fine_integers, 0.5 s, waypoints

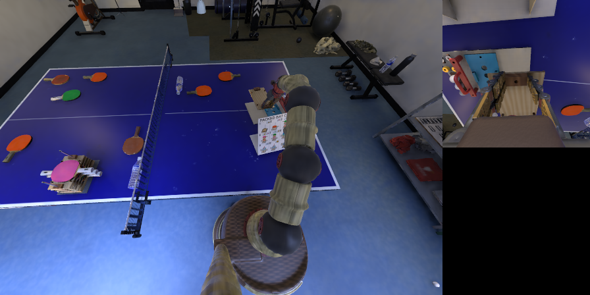R 864 -203 214, 31 5 -95, -17 99 -1, 49. Base. Head -3 60. Camera 49 185 1038, 49 -2 -87, -5 -100 0
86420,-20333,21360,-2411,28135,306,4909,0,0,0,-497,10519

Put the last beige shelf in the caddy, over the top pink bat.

84743,-18664,31406,-3886,28013,643,3969,3,0,0,-499,10521
